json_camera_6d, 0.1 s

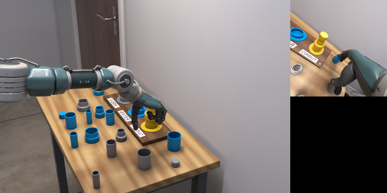R 7 89 1272, 1 88 47, 88 -23 42, 69, tips 15 5 124, 23 89 126, 6 89 125, -10 40 66, -21 39 60. Base. Camera 796, -1 -88 -47
{"arm": {"position": [0.007, 0.089, 1.272], "rotation": [-0.474, -0.411, 0.778, 0.880, -0.227, 0.417], "gripper": 0.069, "thumb": [0.015, 0.005, 0.124], "index": [0.023, 0.089, 0.126], "middle": [0.006, 0.089, 0.125], "ring": [-0.010, 0.040, 0.066], "little": [-0.021, 0.039, 0.060]}, "base": [0.000, 0.000, 0.000]}

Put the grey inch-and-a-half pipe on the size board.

{"arm": {"position": [0.002, 0.131, 1.239], "rotation": [-0.478, -0.410, 0.777, 0.878, -0.227, 0.420], "gripper": 0.069, "thumb": [0.015, 0.005, 0.124], "index": [0.023, 0.089, 0.126], "middle": [0.006, 0.089, 0.125], "ring": [-0.010, 0.040, 0.066], "little": [-0.021, 0.039, 0.060]}, "base": [0.000, 0.000, 0.000]}
